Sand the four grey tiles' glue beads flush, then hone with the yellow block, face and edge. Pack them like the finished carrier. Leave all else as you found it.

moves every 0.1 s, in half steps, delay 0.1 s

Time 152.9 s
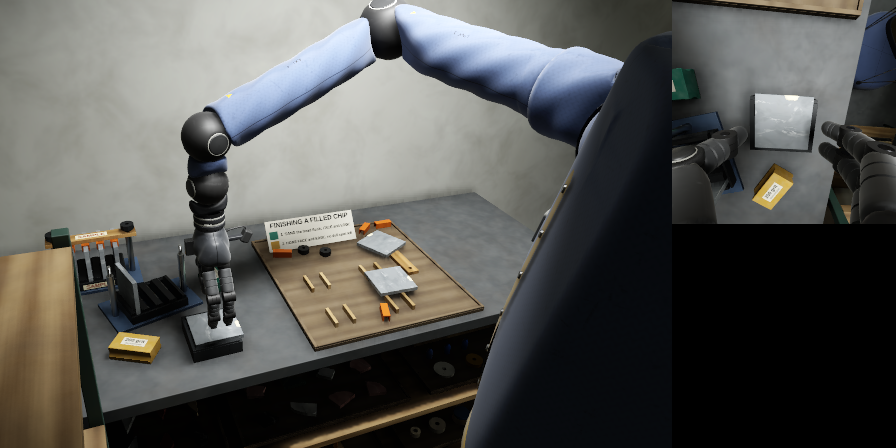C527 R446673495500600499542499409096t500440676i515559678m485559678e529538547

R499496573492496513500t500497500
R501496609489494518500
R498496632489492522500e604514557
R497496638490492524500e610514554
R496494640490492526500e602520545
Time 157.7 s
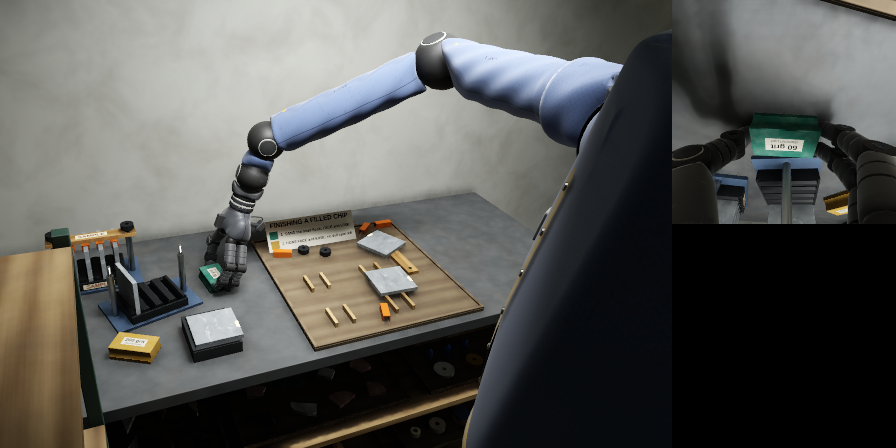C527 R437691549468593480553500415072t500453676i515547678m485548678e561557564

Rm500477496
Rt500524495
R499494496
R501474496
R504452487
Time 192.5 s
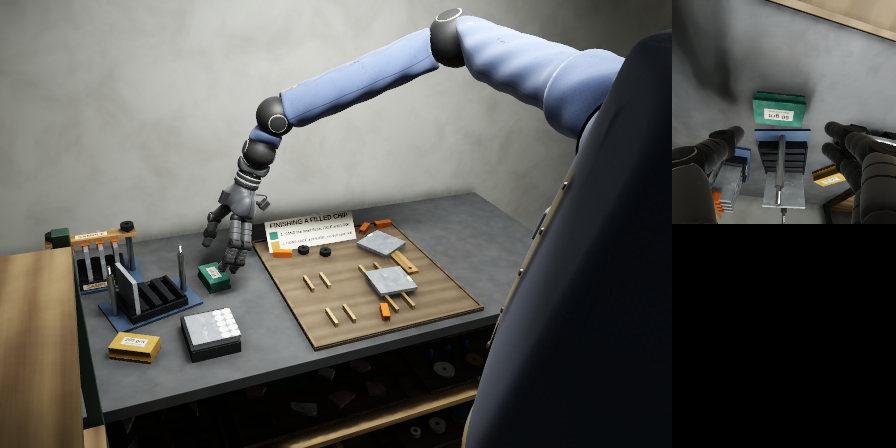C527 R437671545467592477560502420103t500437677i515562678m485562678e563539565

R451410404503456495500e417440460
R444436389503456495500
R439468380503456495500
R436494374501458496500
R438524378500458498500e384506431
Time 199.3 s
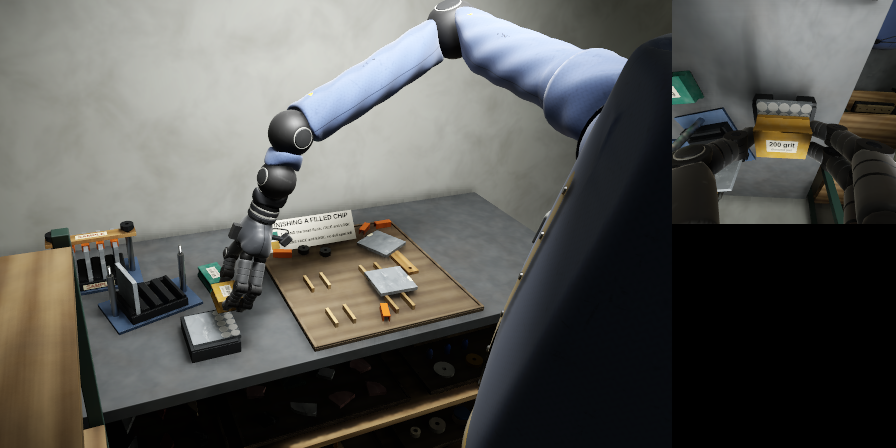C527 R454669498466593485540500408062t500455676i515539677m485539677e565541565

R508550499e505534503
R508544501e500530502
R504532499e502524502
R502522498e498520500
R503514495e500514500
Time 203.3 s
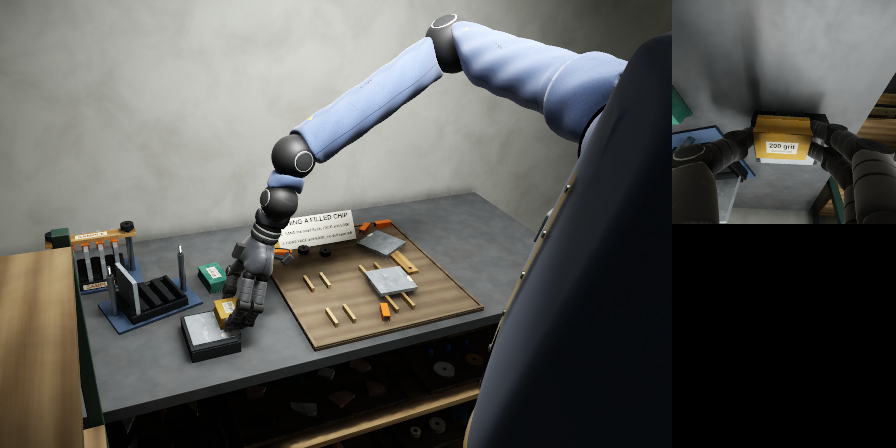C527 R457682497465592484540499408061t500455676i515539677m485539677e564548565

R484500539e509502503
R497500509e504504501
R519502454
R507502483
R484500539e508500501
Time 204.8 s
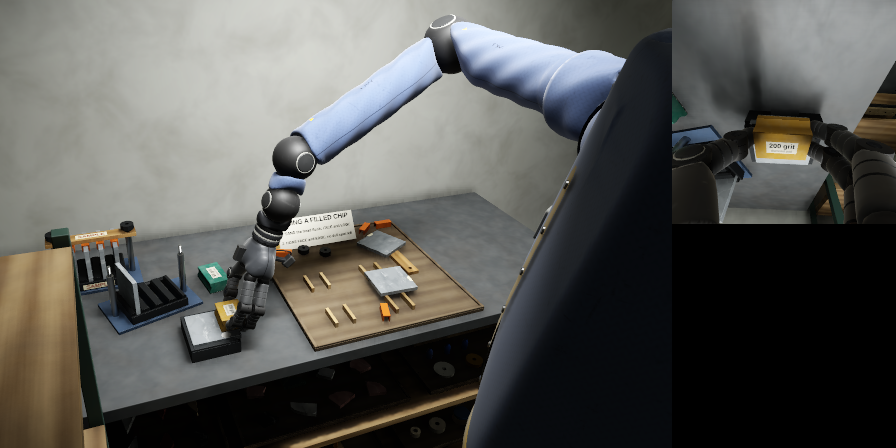C527 R456682499465592484540499408061t500456676i515539677m485539677e564548566

R501476494
R499450494
R497438494e510468502
R499446496e508470501
R499464496e504482499
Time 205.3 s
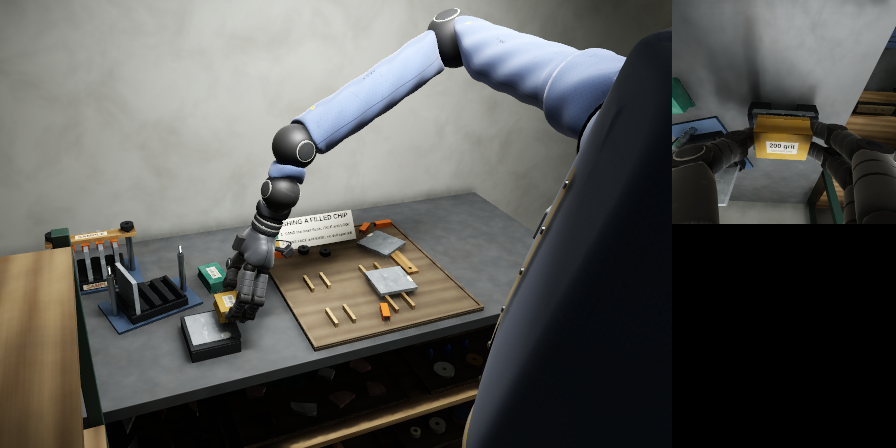C527 R455673498465592484540499408061t500456676i515539677m485540677e566542566

R499480496
R500490498
hold
hold
hold
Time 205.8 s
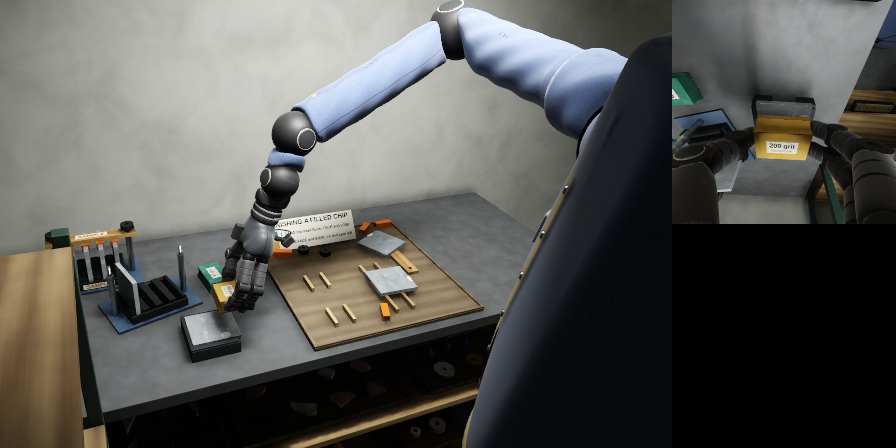C527 R455670498465592484540499408061t500456676i515539677m485540677e566540566

R519496505494500515500e562510519
R536494513487500530500e623528533
R549494519484500539500
R548494521484500541500
R546498519482500541500
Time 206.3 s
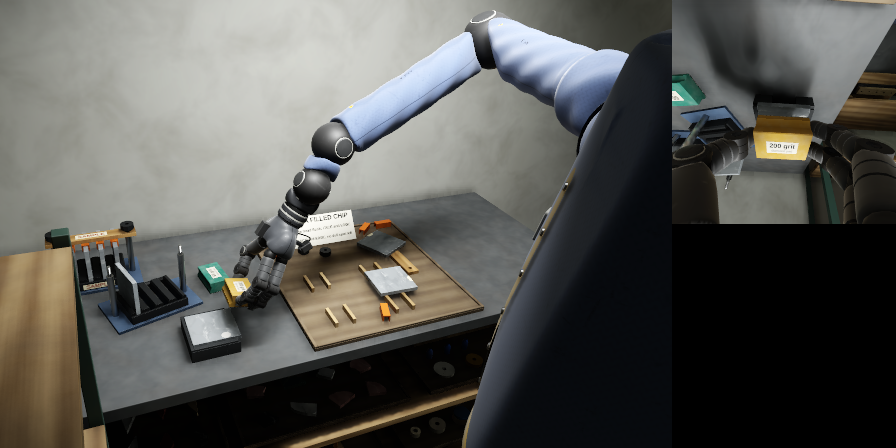C527 R463668502444579475540500408061t500456676i515539677m485540677e595549572

R541496518482500543500
R539496516469514533500
R537496516448534516500
R528498512433546498500e566534492
R519500505426550481500e536518494
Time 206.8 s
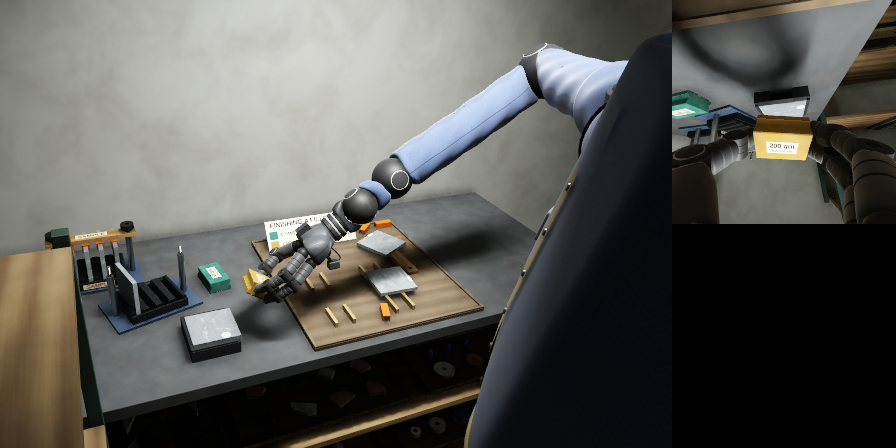C527 R472667506423555467520471406061t500456676i515539677m485540677e623562572

R508500501423552474500e520512497
R504502499422552470500e514510498
R504500499424552469500
R504500499424550469500
R504500497424550469500
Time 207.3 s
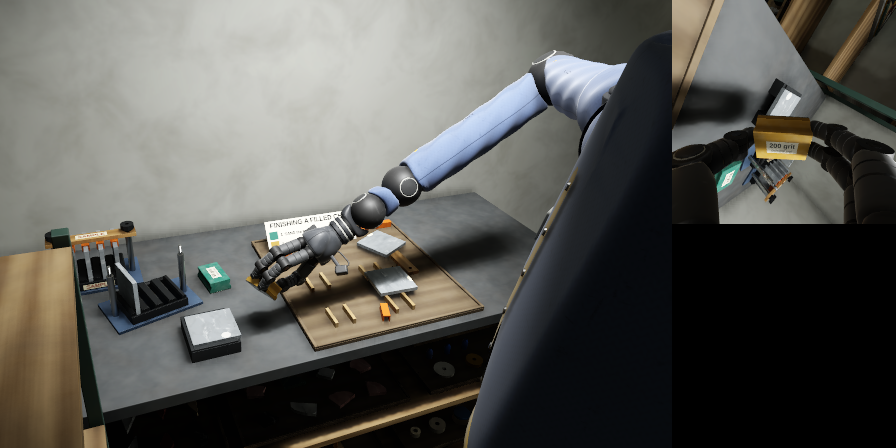C527 R474668507422553466461417460061t500456676i515539677m485540677e627565571

R502502498424550467500e504506499
R500500498422552470500
R502502498422552470500
R504502497422550470500
R502502500424548469500e504504499
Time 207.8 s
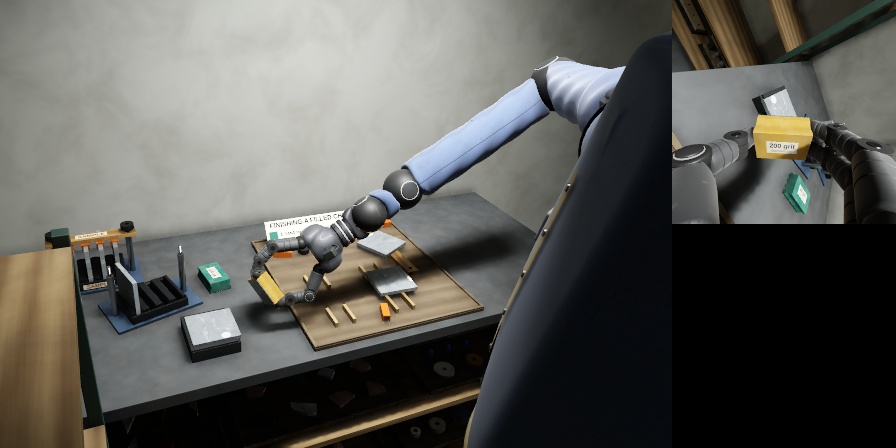C527 R474669507421552466438430537061t500456676i515539677m485540677e629568571

R504504497422548470500
R502504498422550470500
R506516497427546473500
R510536498439536485500
R512556500455524497500e495538495
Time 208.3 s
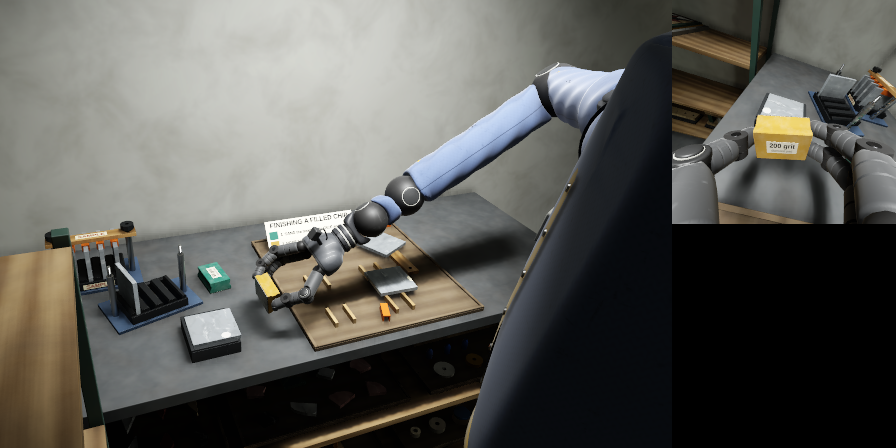C527 R475674507420548465455490589061t500456676i515539677m485540677e630572570

R508556501476512502500
R504544499492504503500
R503528495
R504512497
R502500498
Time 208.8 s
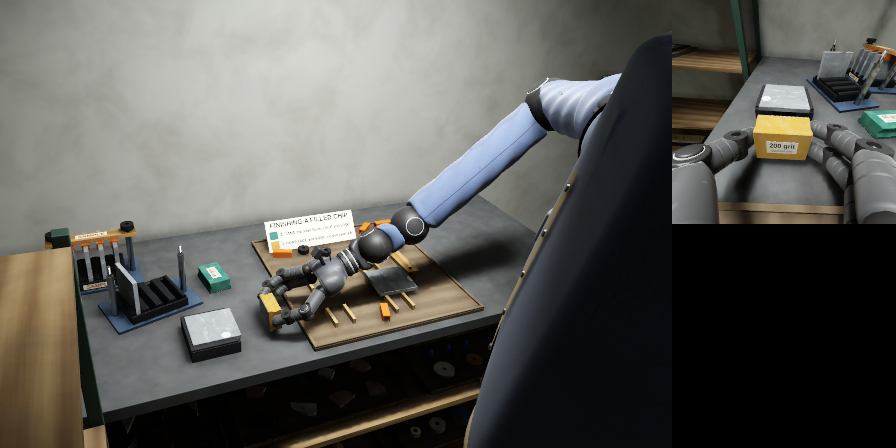C527 R476685507417543464460500592061t500456676i515539677m485540677e627578569

hold
hold
R482500489
R464502479
R454502475500500498500
R454502477e450510502
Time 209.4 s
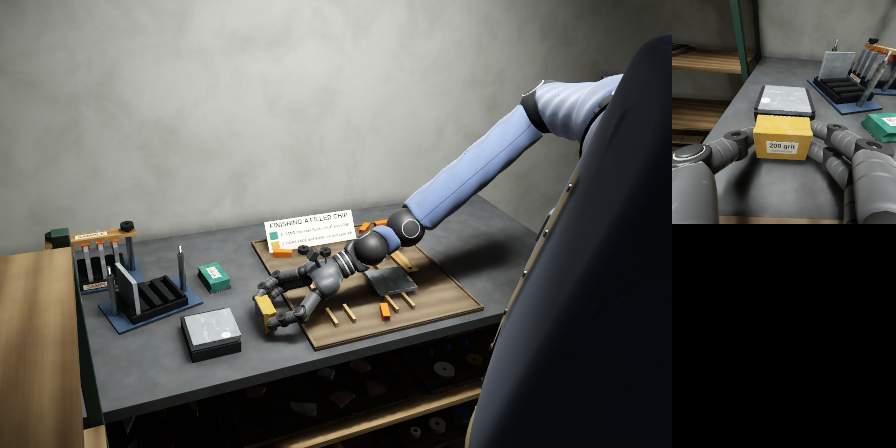C527 R470686504418544464460500592061t500456676i515539677m485540677e621581569

R460500478502500498500
R469500483
R477498485
R484498488
R491496493
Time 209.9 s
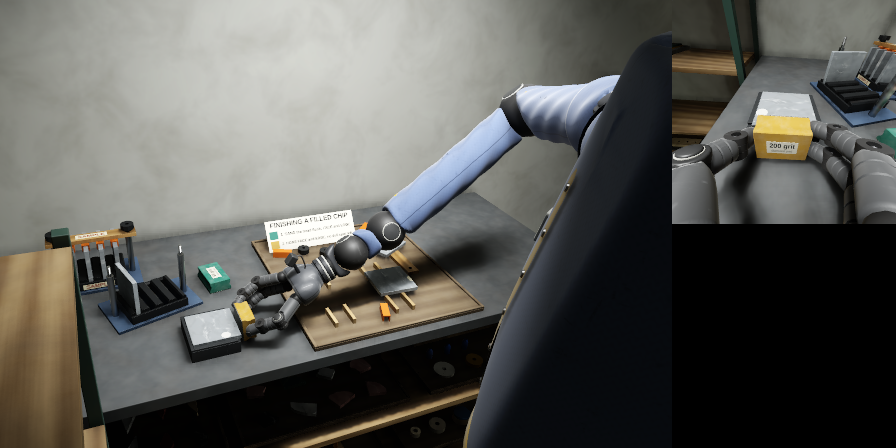C527 R462687500418545464460500592061t500456675i515540677m485540677e612583569

hold
hold
hold
R504496475
R509496466
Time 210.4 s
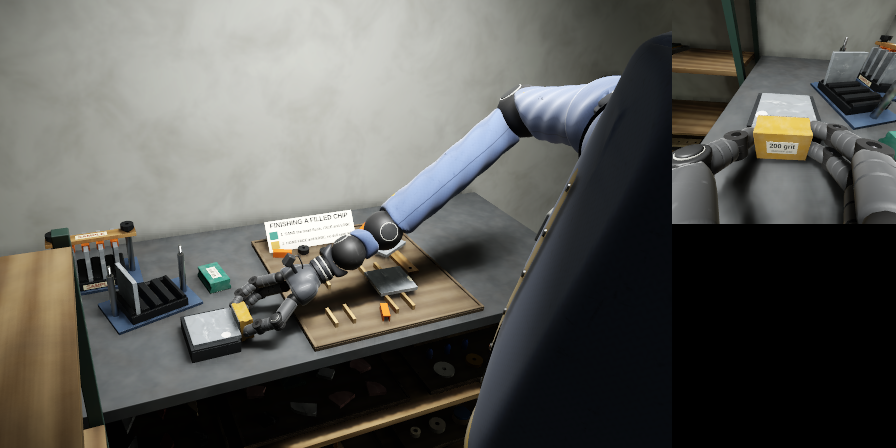C527 R463687498418545465460500592061t500456675i515540677m485540677e612583569

R492496503
R475496544
R489496510e494496501
R512496458e498506498
R501496484e496504499
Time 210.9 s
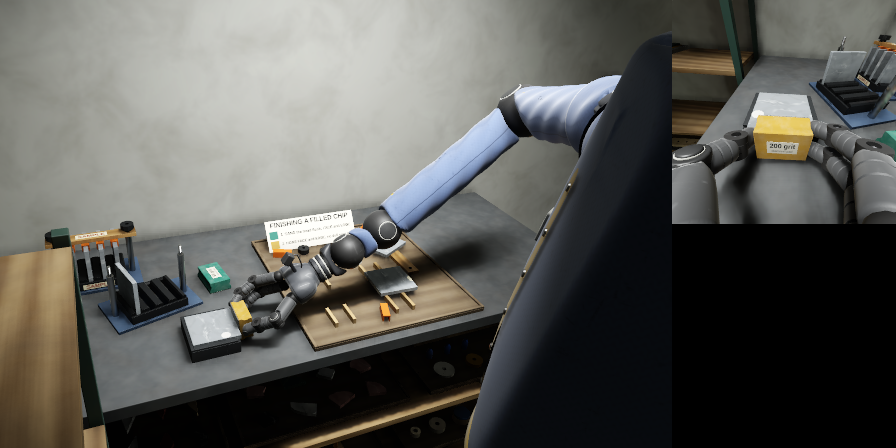C527 R463687498418545464460500592061t500456675i515540677m485540677e612583569

R481494531e494496501
R491494507e496498501
R512498458
R501498484
R481494531t500520496i500482496m500483496
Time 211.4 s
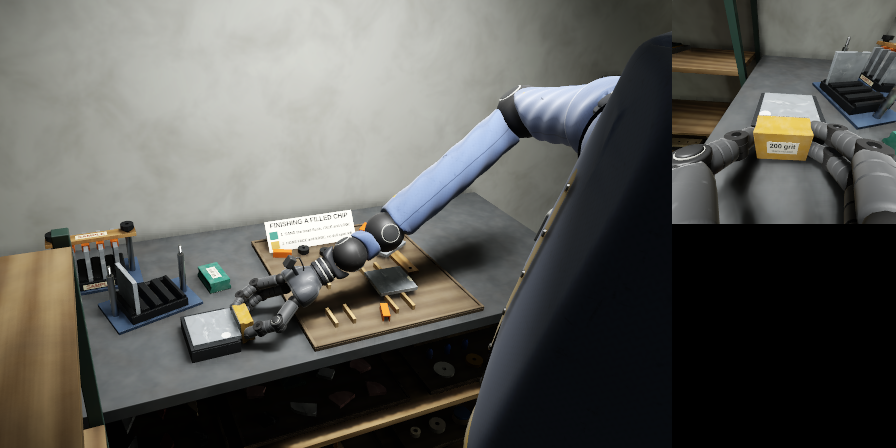C527 R462687499418545465460500592061t500456675i515540677m485540677e612583569

R491494505
R512496458e500506498
R501498484e496504499
R479494534e492496501
R491496507e496500501
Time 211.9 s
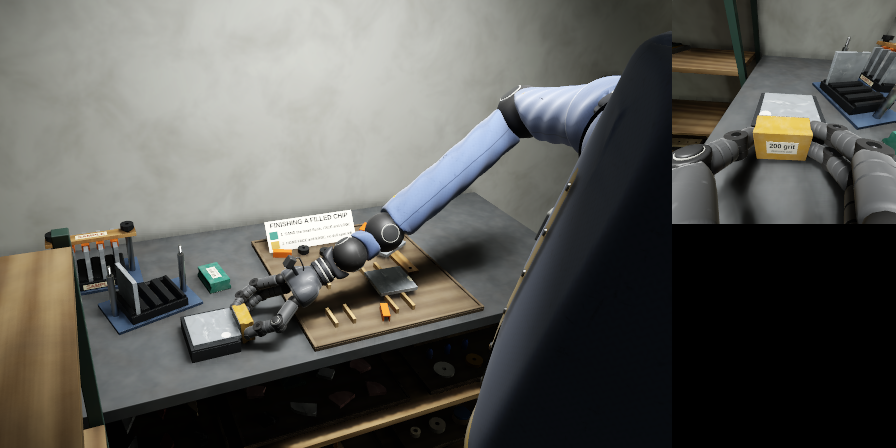C527 R461687502418545464460500592061t500456675i515539677m485539677e612583569

R512496458e502508498
R501496484e500506498
R481494531e494496501
R491496507e498500500
R512496458e502508498
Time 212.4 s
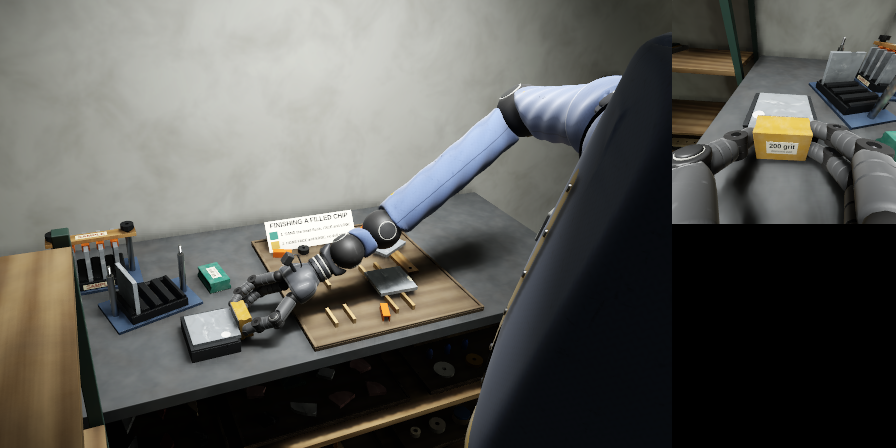C527 R462687500418545464460500592061t500456675i515540677m485540677e612583569

R501496484e500502500
R481496533
R493496507
R514496457
R502496486
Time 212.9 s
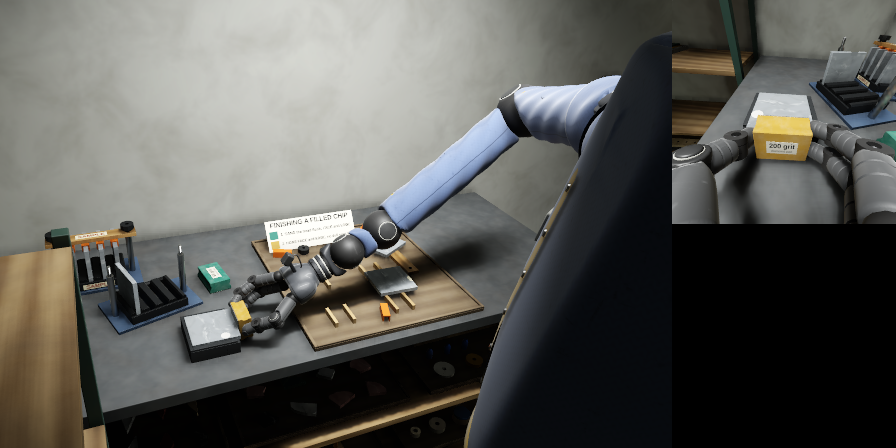C527 R462687498418545465460500592061t500456676i515539677m485539677e612584569

R479494536e492494501
R491496509e494496501
R514496457e500506498
R501496484e502504500
R481494535e496496501
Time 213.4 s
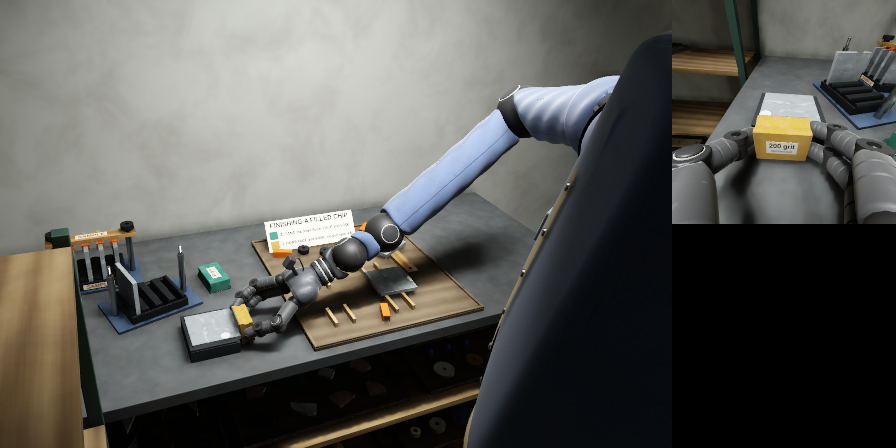C527 R461687500418545465461500592061t500455676i515539677m485539677e612583569

R491496509e498500500
R514498457e500508498
R503496483e500502500
R481494535e496496501
R493496507
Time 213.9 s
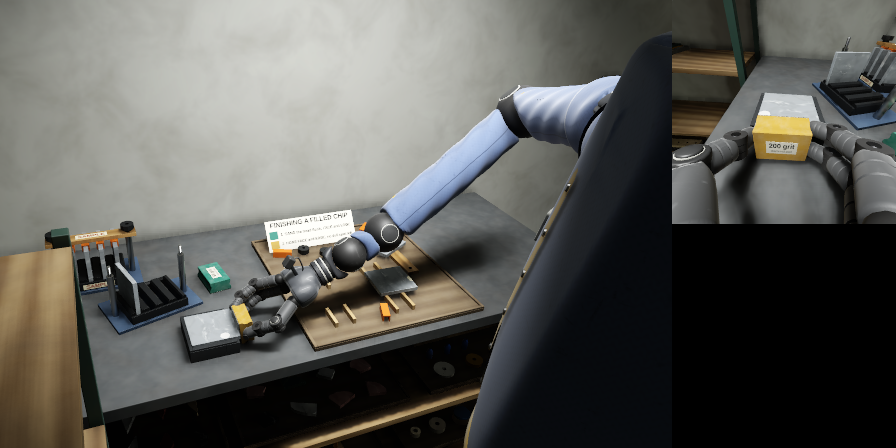C527 R460686503418545465460500592061t500455676i515539677m485539677e612583569

R516498457
R504496485e500502500
R482494537e494490503
R493496509e498498500
R516498457e502508498
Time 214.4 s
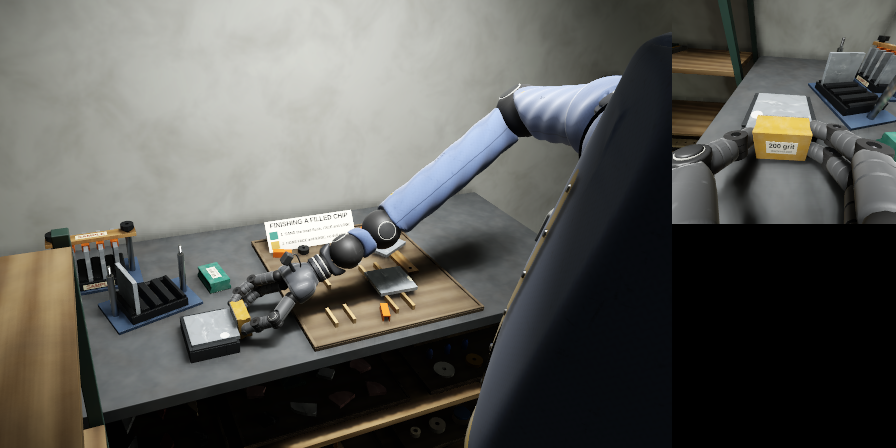C527 R461687501418545464460500592061t500455676i515539677m485539677e612583569

R504496485e500506498
R482494537e496496501
R493496509e498498500
R517498455e502508498
R513498466
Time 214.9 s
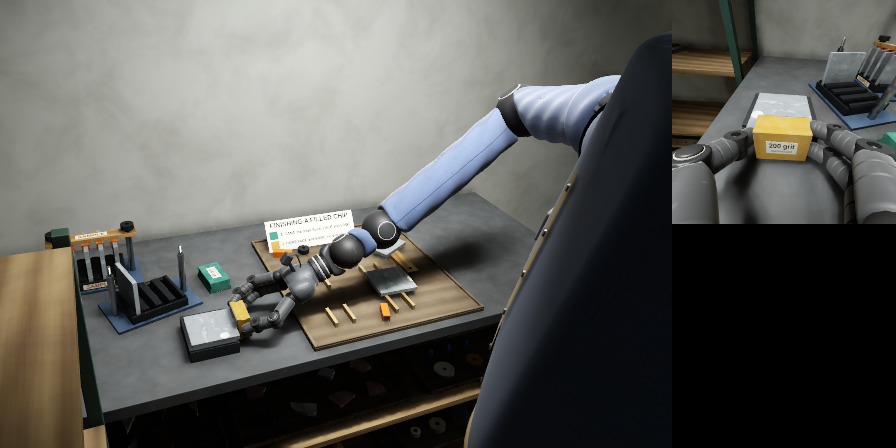C527 R462687497418545464460500592061t500455676i515539677m485539677e612583569

R495496509
R489496520
hold
hold
hold
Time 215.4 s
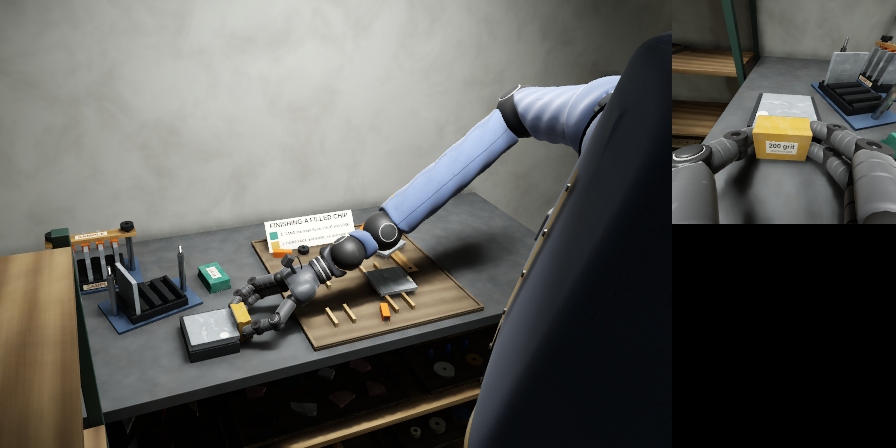C527 R461686500418545464460500592061t500455676i515539677m485539677e612583569

R500496498
R501496494
R506498477
R509498468
R491496507
R475496546e490492502
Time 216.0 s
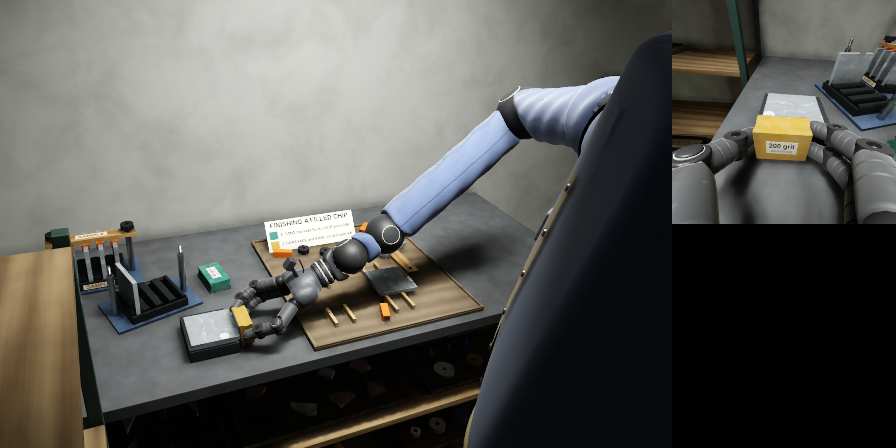C527 R462687498418545465461500592061t500455676i515539677m485539677e612584569

R491496509m500485498e494496501
R514498457e500508498
R503498483e498506498
R481496533e494496501
R491496507e496498501
